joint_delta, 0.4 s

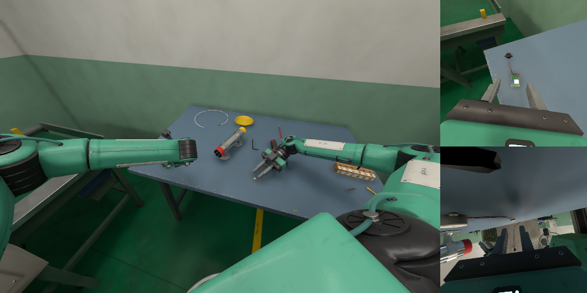R joints 42 80 -67 96 -32 70 -107, 449 -378 32, -9 89 -45, -100 -10 -1, 26. L joints 95 4 -111 92 -128 92 109, 653 -18 93, 66 34 -68, 32 -93 -15, 57. Torso joints 580. Camera 131 -39 579, 68 -31 -66, -42 -91 0

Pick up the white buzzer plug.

R500500500501499500501500 L446487475469417506634500
